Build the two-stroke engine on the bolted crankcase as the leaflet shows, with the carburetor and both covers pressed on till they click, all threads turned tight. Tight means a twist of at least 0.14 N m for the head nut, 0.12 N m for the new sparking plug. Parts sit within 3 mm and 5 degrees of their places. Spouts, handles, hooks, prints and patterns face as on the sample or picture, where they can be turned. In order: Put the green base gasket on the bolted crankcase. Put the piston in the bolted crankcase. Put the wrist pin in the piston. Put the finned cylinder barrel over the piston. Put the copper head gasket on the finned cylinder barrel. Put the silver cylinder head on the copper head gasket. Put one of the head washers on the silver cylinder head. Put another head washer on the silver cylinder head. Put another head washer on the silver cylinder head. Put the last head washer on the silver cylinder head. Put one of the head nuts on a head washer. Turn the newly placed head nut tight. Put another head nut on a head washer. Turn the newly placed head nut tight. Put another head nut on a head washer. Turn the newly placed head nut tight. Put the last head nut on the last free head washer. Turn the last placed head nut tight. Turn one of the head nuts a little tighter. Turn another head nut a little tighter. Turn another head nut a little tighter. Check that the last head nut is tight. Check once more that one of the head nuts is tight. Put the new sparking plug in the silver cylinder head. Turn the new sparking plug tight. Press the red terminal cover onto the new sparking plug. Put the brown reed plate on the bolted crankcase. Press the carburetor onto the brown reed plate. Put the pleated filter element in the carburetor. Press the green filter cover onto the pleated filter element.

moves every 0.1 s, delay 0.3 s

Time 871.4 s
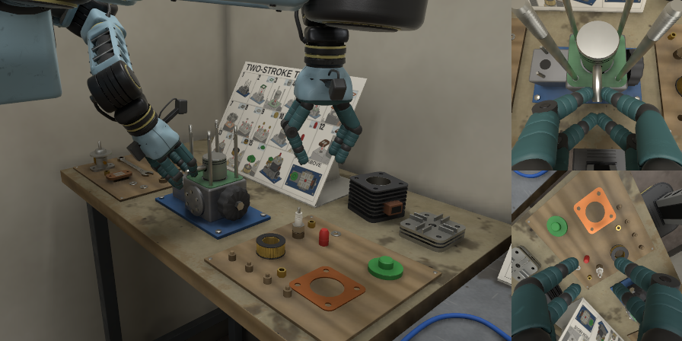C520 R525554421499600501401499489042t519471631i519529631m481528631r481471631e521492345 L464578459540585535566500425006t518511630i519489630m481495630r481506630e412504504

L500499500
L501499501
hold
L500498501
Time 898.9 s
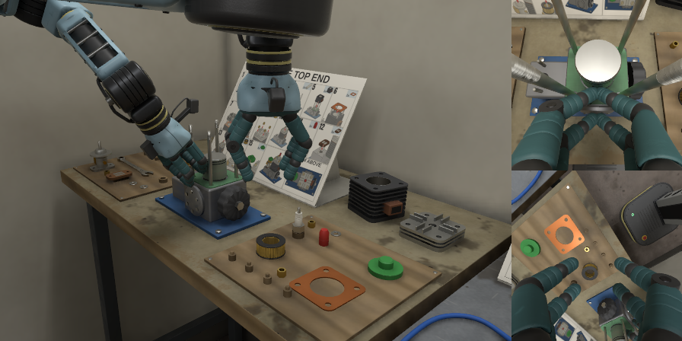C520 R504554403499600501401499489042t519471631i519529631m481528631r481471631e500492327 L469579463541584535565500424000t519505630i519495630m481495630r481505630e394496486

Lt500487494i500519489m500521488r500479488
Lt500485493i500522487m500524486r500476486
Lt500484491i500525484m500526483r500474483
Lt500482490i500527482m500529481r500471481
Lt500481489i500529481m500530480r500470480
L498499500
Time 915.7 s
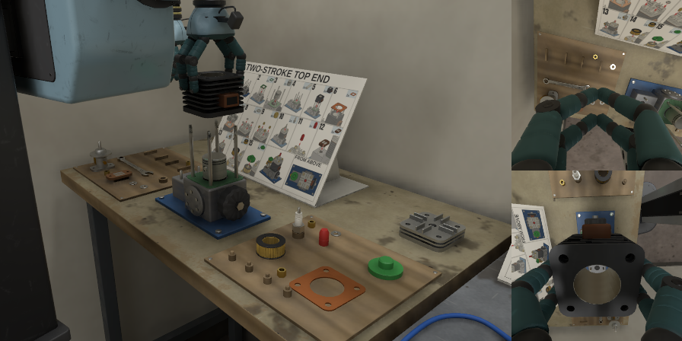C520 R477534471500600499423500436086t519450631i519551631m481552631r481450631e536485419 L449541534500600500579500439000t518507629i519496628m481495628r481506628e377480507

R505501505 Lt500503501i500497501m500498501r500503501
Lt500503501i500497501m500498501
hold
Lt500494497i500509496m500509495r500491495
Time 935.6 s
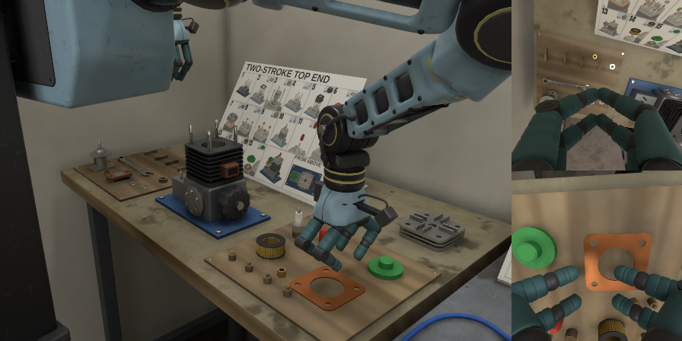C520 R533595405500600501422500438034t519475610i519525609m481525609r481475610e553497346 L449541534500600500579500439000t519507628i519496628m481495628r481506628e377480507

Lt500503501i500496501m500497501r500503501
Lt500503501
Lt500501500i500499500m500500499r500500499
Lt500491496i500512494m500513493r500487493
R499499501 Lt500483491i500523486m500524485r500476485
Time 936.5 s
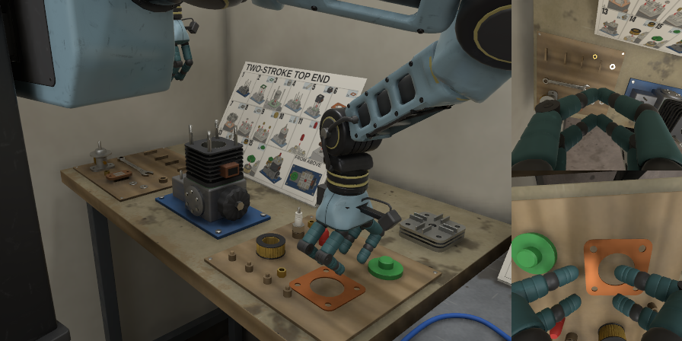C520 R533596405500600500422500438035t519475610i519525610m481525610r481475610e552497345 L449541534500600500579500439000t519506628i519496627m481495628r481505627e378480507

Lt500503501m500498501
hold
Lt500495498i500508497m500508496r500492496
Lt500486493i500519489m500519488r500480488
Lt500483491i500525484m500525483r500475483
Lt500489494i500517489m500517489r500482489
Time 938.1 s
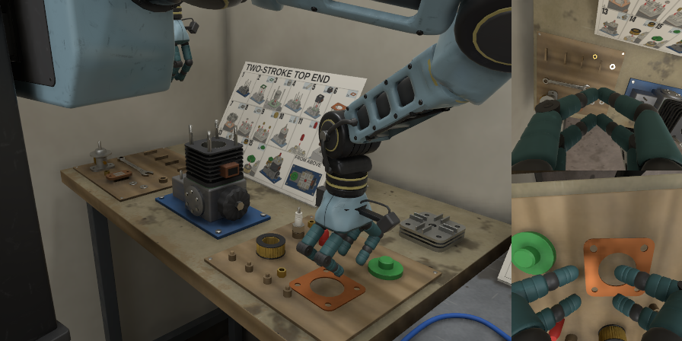C520 R533597405500600500422500438035t519475610i519525610m481525610r481475610e553498346 L449541534500600500579500439000t519507629i519496627m481495628r481506628e378480507

R499507499 Lt500503501i500495502m500497501r500503501
R499507499500500500500 Lt500503501m500497501
R500506500 Li500497501
R500506500 Lt500494498i500509496m500510496r500490496
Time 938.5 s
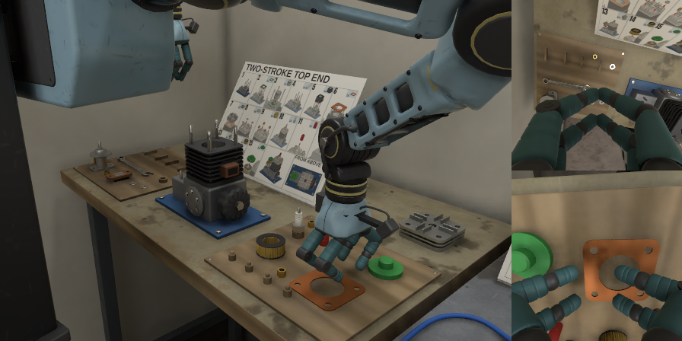C520 R533599405500600500422500438035t519475610i519525610m481525610r481475610e553499347 L449541534500600500579500439000t519508629i519495628m481494628r481507628e378480507

R500507499 Lt500485493i500521488m500521488r500479488
R499507499 Lt500482491i500525484m500525484r500475484
R499506499 Lt500489495i500516491m500517490r500483490
R499505499 Lt500496498i500506497m500508496r500492496
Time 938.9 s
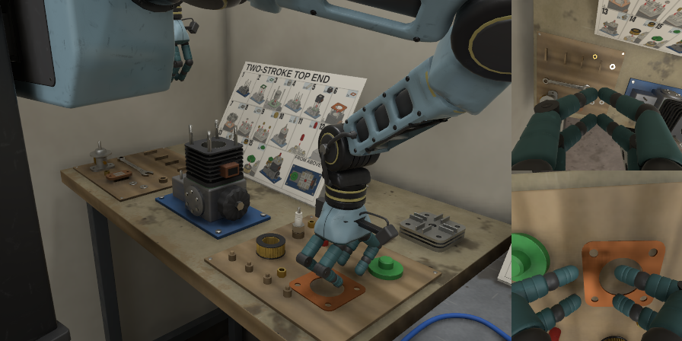C520 R533602406500600500422500438035t519475610i519525610m481525610r481475610e553500348 L449541534500600500579500439000t519508629i519495628m481494628r481506628e378480507

R499504499 Lt500503501i500497501m500498501r500502501
R499499499 Lt500503501i500496501m500497501r500503501
Li500497501
Lt500500501i500499501
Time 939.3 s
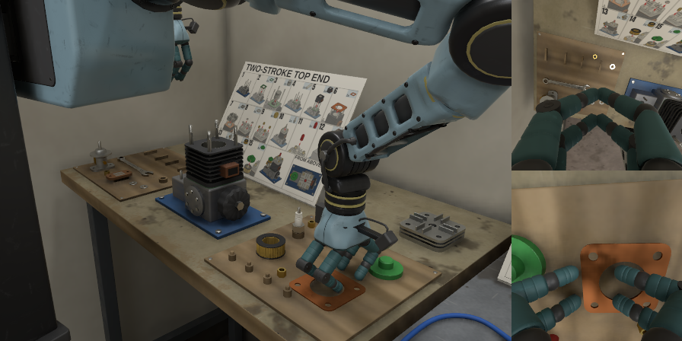C520 R533604405500600500422500438035t519475610i519525609m481525610r481475610e553501349 L449541534500600500579500439000t519507629i519496628m481495628r481506628e377480507

Lt500499500i500501500m500501500r500499500
Lt500498500i500502500m500502500r500498500
Lt500498500i500502500m500503500r500497500
Lt500496499i500505499m500507499r500493499
Lt500489495i500516492m500517492r500482492
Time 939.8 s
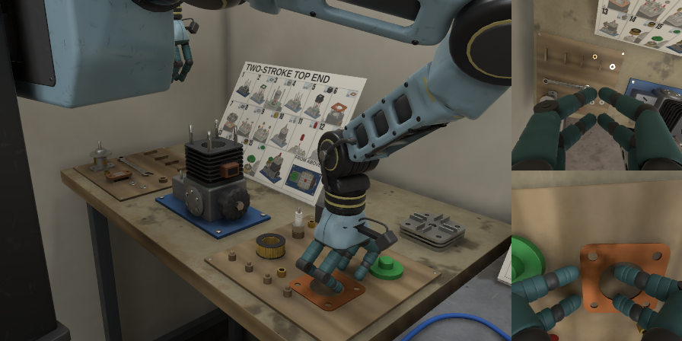C520 R533604405500600500422500438035t519475610i519525610m481525610r481475610e553501349 L449541534500600500579500439000t519509630i519493629m481493629r481508629e378480507

R500500500t500503499i500497499m500497499r500503499 Lt500485492i500522487m500523486r500477486
Rt500504499i500495499m500496499r500504499 Lt500492496i500512494m500513493r500486493
Rt500504500i500495500m500495500 Lt500499499i500502499m500503498r500497498
Rt500505500i500495500m500495500r500505500 Lt500501501i500498501m500500499r500501500
Rt500505500i500495500m500495500r500505500 Lt500501500m500500499
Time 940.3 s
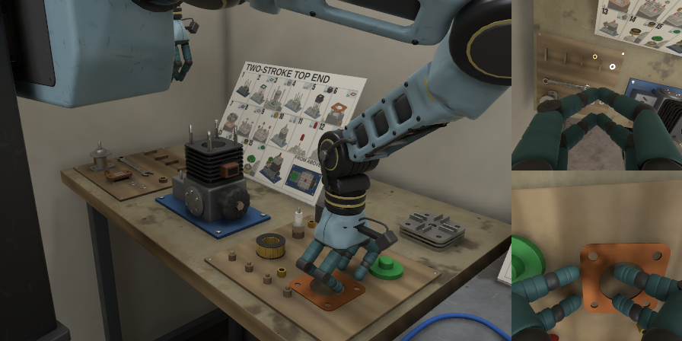C520 R533604405500600500422500438032t519476609i519524609m481524609r481476609e553501349 L449541534500600500579500439000t519506629i519496628m481495629r481505629e378480507

Rt500505500i500495500m500495500r500505500
Rt500505500i500495500m500495500r500505500 Lt500494497i500509495m500509495r500491495
Rt500501500i500499500m500499500r500505500 Lt500487493i500519488m500520488r500480487
Rt500502498i500498498m500498498r500502498 Lt500484491i500523485m500524485r500476484
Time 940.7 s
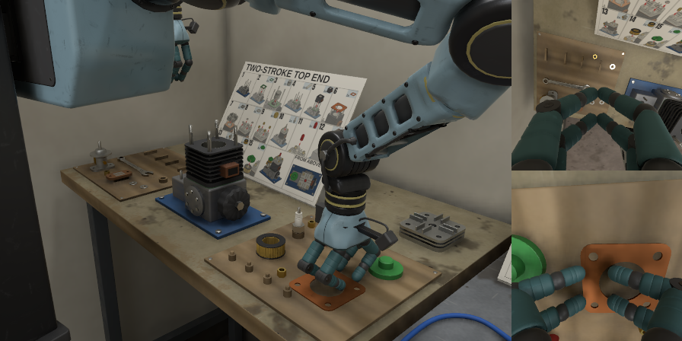C520 R533604406500600500422500438020t519482609i519518609m481518609r481481609e553501349 L449541534500600500579500439000t519508630i519494630m481493629r481507630e378480507

R499501499t500503497i500495496m500495496r500504496 Lt500491496i500513492m500514492r500486492
Rt500504497i500494496m500493496r500505496 Lt500498499i500504498m500505498r500495498
Lt500503501i500497501m500498501r500502501
Rt500504498m500494497 Lm500498501
Lr500501500
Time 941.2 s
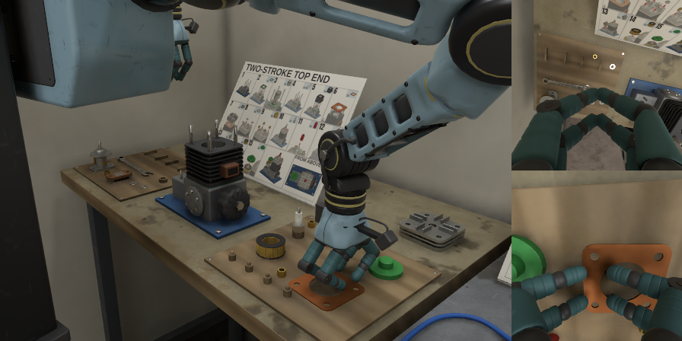C520 R533604406500600500422500438019t519483609i519518609m481518609r481482609e553501349 L449541534500600500579500439000t519507629i519496628m481495628r481506628e378480507

Lt500494498i500508497m500508496r500492496
Lt500486493i500519489m500519488r500481488
Lt500483491i500525484m500524483r500476483
Lt500489495i500517490m500516490r500483490
Lt500496498i500507496m500506496r500493496
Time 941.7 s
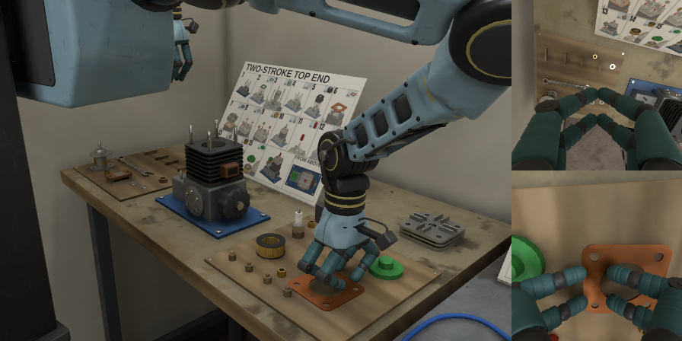C520 R533604406500600500422500438019t519483609i519518609m481518609r481482609e553501349 L449541534500600500579500439000t519507629i519495628m481494628r481507629e378480507

R499499499 Lt500503501i500497501m500497501r500503501
R500497499 Lt500503501i500497501m500497501r500504501
R499492500 Lm500497501r500503501
R498483502 Lt500496499i500505498m500506498r500494498
R494474507 Lt500488494i500517491m500518491r500482491
R488461516 Lt500482490i500525484m500526484r500474484
R480451527 Lt500487493i500519488m500520488r500480488
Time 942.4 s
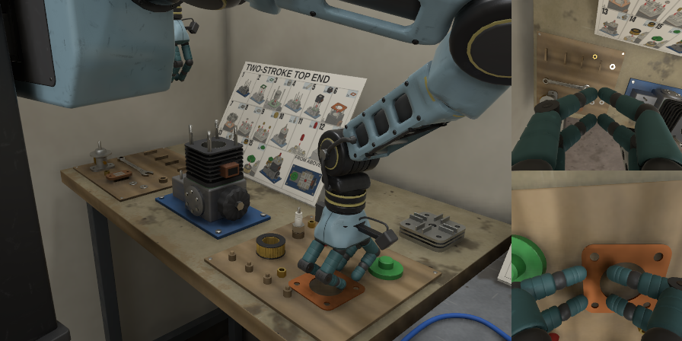C520 R533603405500600500422500438019t519483609i519518609m481518609r481482609e553500349 L449541534500600500579500439000t519509630i519493629m481492628r481509629e378480507

R474446537500499500500 Lt500494498i500510495m500511495r500489495
R469446544 Lt500501501i500499500m500501500r500499500
R466448548e511495551 Lt500503501i500496501m500497501r500502501
R464451550
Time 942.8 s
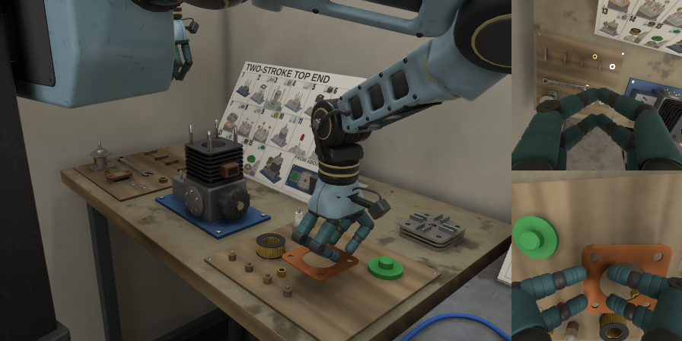C520 R530591410500600501422500438019t519483609i519518609m481518609r481482609e553498348 L449541534500600500579500439000t519506628i519496628m481495627r481506628e378480507

R463454551499499500500
R462456552 Lt500492496i500511494m500512494r500488494
R461459554500499501500 Lt500484492i500523487m500523486r500477486
R460461555 Lt500483491i500524485m500525484r500475484
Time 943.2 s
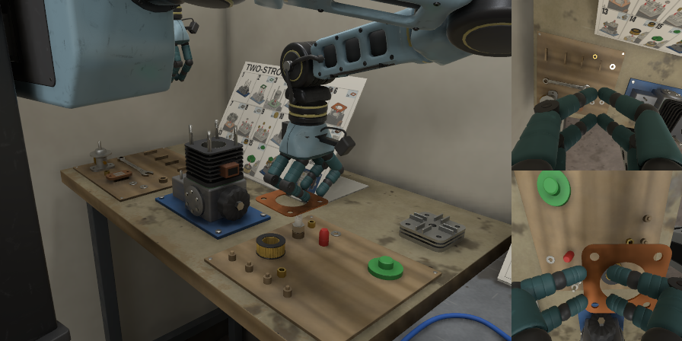C520 R519573426500600501422501437019t519483609i519518609m481518609r481482609e557497363 L449541534500600500579500439000t519509630i519493629m481493629r481508629e378480507

R459465557501499501500 Lt500491495i500514492m500516491r500484491
R458470558 Lt500498499i500505498m500506497r500494497
R457476559e466491566 Lt500503502i500496502m500498501r500502501
R457484559501499500500 Lt500503502m500498501r500502501
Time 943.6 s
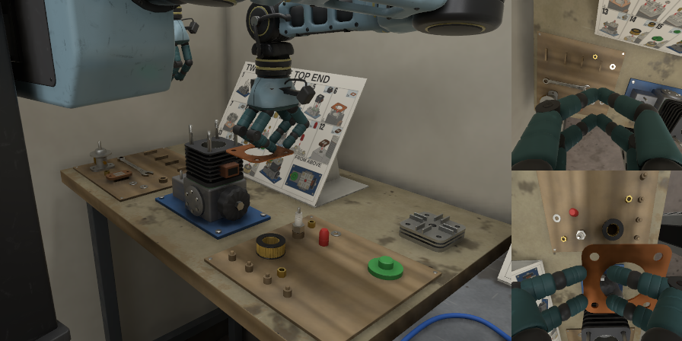C520 R506559445500600500423500436019t519483609i519518609m481518609r481482609e555495387 L449541534500600500579500439000t519506628i519496627m481495628r481505628e377480507

R460495556 Lt500502501m500498501
R465505549 Lt500496498i500505497m500505497r500495497
R475511536 Lt500488493i500517490m500517490r500483490
R485512522 Lt500482490i500525484m500525483r500475483
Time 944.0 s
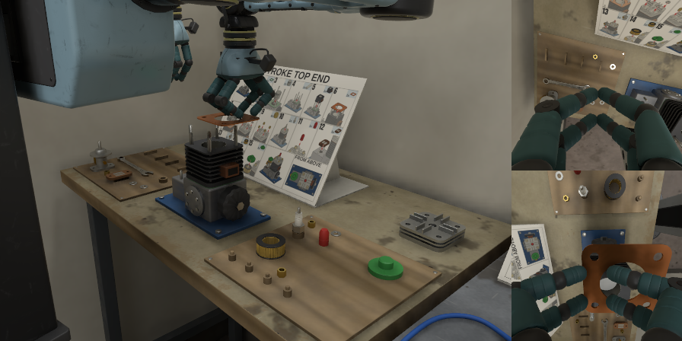C520 R491550465500600499423500436019t519483609i519518609m481518609r481482609e544492410 L449541534500600500579500439000t519509630i519493629m481493629r481508629e377480507

R494509510 Lt500487493i500519489m500519488r500480488
Lt500494498i500510496m500510495r500490495
R501501500 Lt500501501i500500501m500500501r500499500
Lt500503502i500496502m500497502r500503502
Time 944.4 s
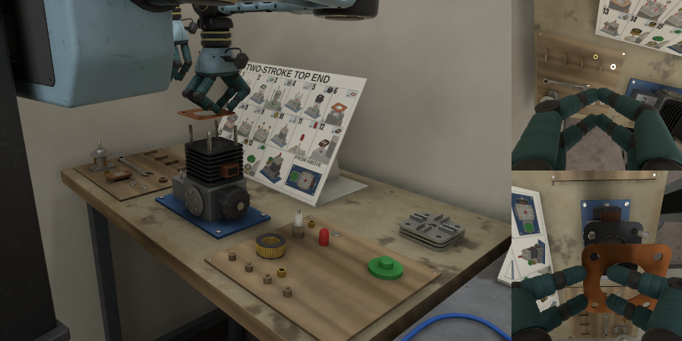C520 R481553480500600499424500435019t519483609i519518609m481518609r481482609e531493422 L449541534500600500579500439000t519506628i519496627m481495627r481506628e377480507

Li500497501m500497501
hold
Lt500492496i500511494m500512494r500488494
Lt500484491i500523486m500523486r500477485
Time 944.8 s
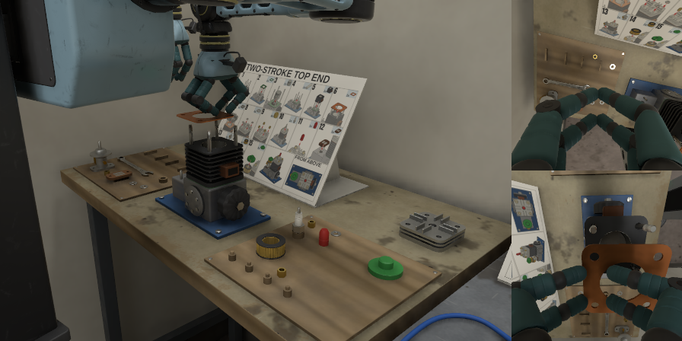C520 R480554481500600500424500435019t519483609i519518609m481518609r481482609e531494423 L449541534500600500579500439000t519509629i519494629m481493629r481507629e377480507

R501500497 Lt500483490i500524484m500525484r500475483
Lt500491495i500514492m500515491r500485491
Lt500498499i500505498m500506497r500494497
R501499498 Lt500503502i500496502m500497502r500503502
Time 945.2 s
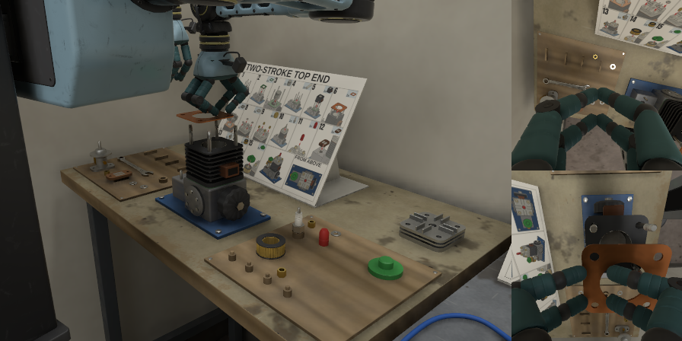C520 R480554481500600500424500435019t519483609i519518609m481518609r481482609e531494423 L449541534500600500579500439000t519507629i519496627m481495628r481506628e377480507

Lt500503501r500503501
Lt500502501m500498501
Lt500496498i500505497m500505497r500494497
Lt500487494i500517490m500517490r500482490
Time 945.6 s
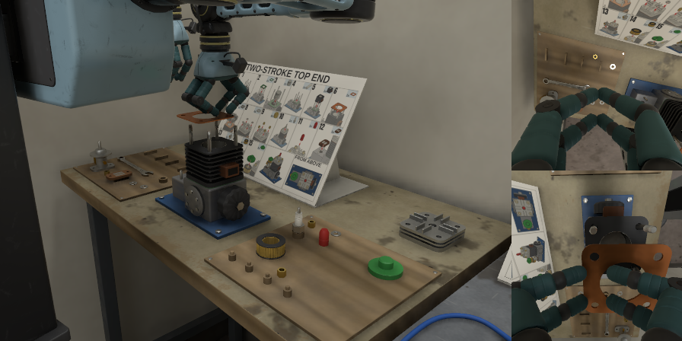C520 R480554480500600500424500435019t519483609i519518609m481518609r481482609e531494423 L449541534500600500579500439000t519509630i519494628m481493629r481507629e377480507

Lt500482490i500525483m500525483r500475483
Lt500488494i500518490m500519489r500482489
Lt500495498i500509496m500509496r500491496
Lt500502501i500499501m500499501r500501501
Lt500503502i500497502m500497502r500503502
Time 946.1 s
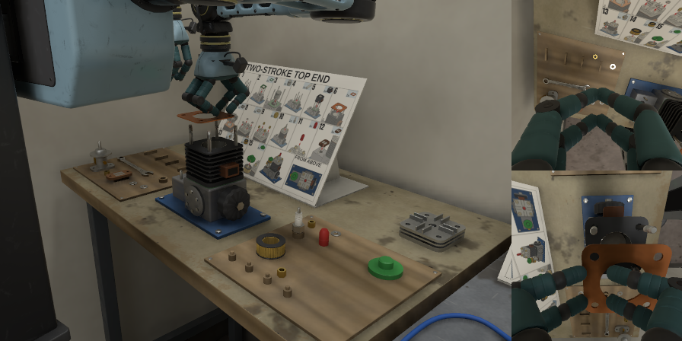C520 R481554480500600500424500435019t519483609i519518609m481518609r481482609e531494423 L449541534500600500579500439000t519507629i519495628m481494628r481506628e377480507

Rt500503499m500494496 Li500497501m500498501r500503501
R501500497 Lt500498499i500503498m500503498r500497498
R503500495 Lt500489494i500516491m500516491r500484491
R506500492500499500500 Lt500482490i500525484m500526483r500474483
R508500489 Lt500486492i500520488m500521487r500479487
R509502488 Lt500493497i500510495m500511494r500489494
R509503489499499500500 Lt500500501i500501500m500502499r500498499
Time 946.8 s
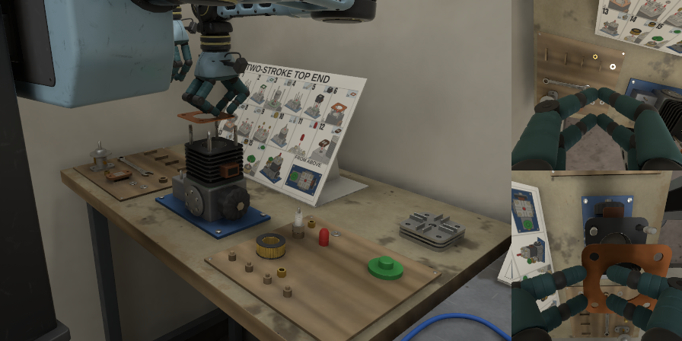C520 R481554480500600500424500435019t519482609i519517609m481518609r481482609e531494422 L449541534500600500579500439000t519507629i519495628m481494628r481506628e377480507

R506504492 Lt500503502i500496502m500497502r500503502
R503504495 Lt500503501m500497501
hold
Lt500493496i500510495m500511494r500489494
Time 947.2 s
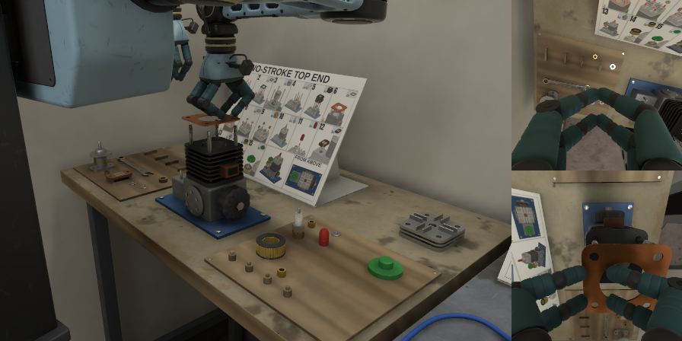C520 R484555477500600500424500434019t519482609i519517609m481518609r481482609e534494420 L449541534500600500579500439000t519508629i519496628m481494628r481506628e377480507

R500500498 Lt500484492i500521487m500522487r500478487
Lt500482490i500524484m500525484r500475483
Lt500490495i500515491m500516491r500484491
Lt500497499i500505497m500507497r500493497
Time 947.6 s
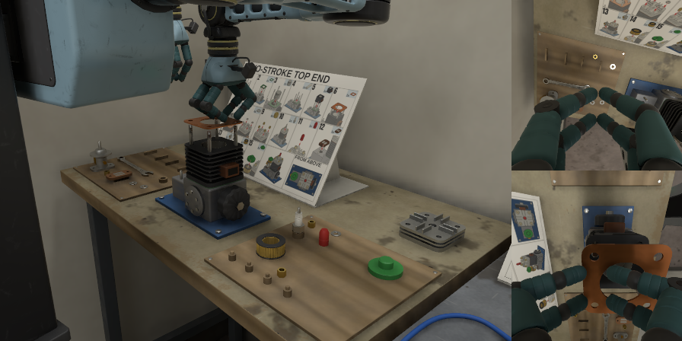C520 R484556476500600499425500434019t519482609i519517609m481518609r481482609e535495419 L449541534500600500579500439000t519509629i519494628m481493628r481507629e377480507

Lt500503502i500496502m500497502r500502502
R500501498 Lt500503501r500502501
R500502498 Li500497501
R500504498 Lt500496498i500506497m500506496r500494496
R500505498 Lt500487494i500518490m500518489r500481489
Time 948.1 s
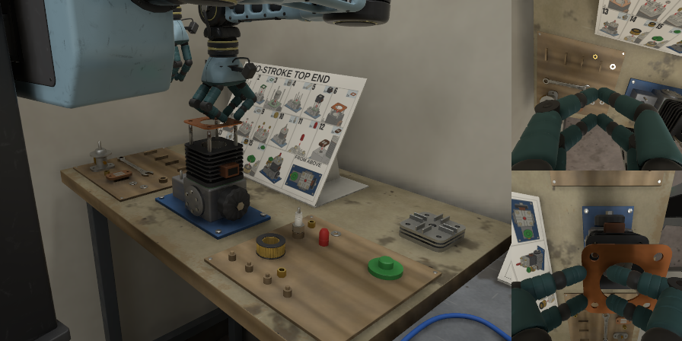C520 R484556476500600499425500434019t519482609i519517609m481518609r481482609e535495419 L449541534500600500579500439000t519508630i519494628m481493629r481507629e377480507

R500507499 Lt500482490i500525484m500525483r500475483
R500507499 Lt500488494i500518489m500519489r500482489
R500507499501500500500 Lt500495498i500509496m500509496r500491496
R500506498 Lt500502501i500499501m500499501r500501501
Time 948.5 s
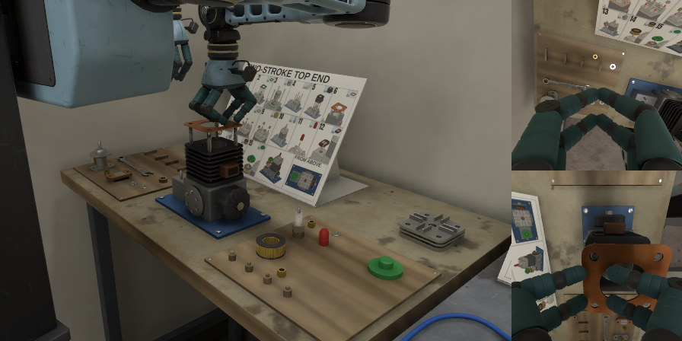C520 R484558476500600499425500434019t519482609i519517609m481518609r481482609e535495419 L449541534500600500579500439000t519507628i519496628m481495628r481505628e377480507

R500506498 Lt500503501i500496501m500497501r500503501
R500506498 Li500497501r500503501
R500507498m500494497r500506496 Li500499500m500500499r500501500
R500507498 Lt500491496i500513493m500513493r500487493
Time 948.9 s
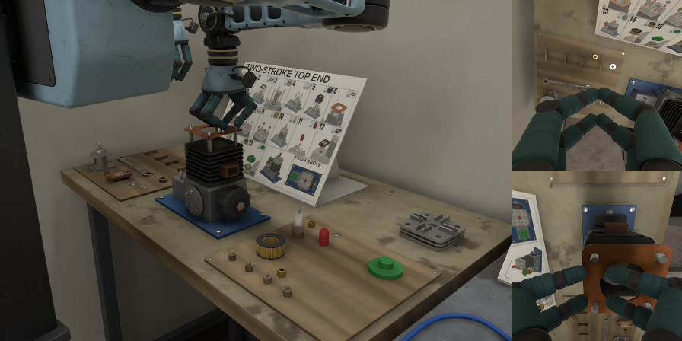C520 R484560476500600500425500434019t519482609i519517609m481518609r481482609e535496419 L449541534500600500579500439000t519508629i519495628m481493628r481507629e377480507

R500507499 Lt500483492i500523486m500524486r500476486
R500506499 Lt500484491i500523485m500523485r500476484
R501506499 Lt500491496i500513493m500514493r500486492
R501506498 Lt500498500i500504499m500504499r500495498
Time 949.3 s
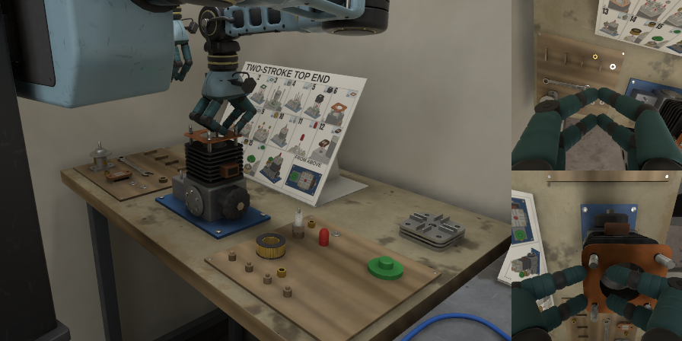C520 R484563476500600500425500434019t519482609i519517609m481518609r481482609e535498419 L449541534500600500579500439000t519507629i519496627m481495627r481506628e377480507

R500506498 Lt500504502i500496502m500497502r500502502
R500506498 Lt500503501r500502501
R500505498
R500504498 Lt500495498i500507497m500506497r500494497
